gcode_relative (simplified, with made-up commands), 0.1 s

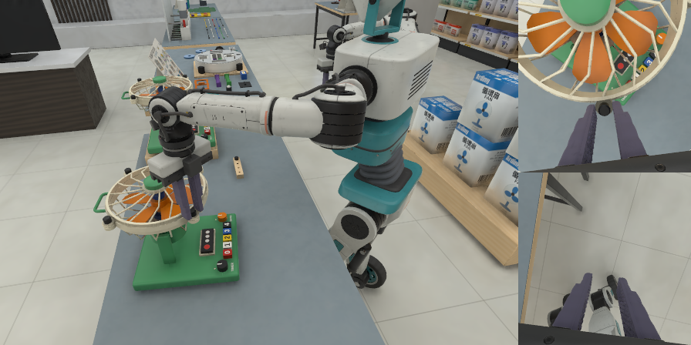R 352 -284 211, 0 0 -100, -55 -83 0, 38. L 202 640 265, 0 0 -100, 1 -100 0, 25. Base. Camera -270 945 756, 53 -61 -59, -77 -64 -2

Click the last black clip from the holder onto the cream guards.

T2 G91 G1 X2.0 Y-2.9 Z12.0 A0.0 B0.0 C-0.3 S25.0
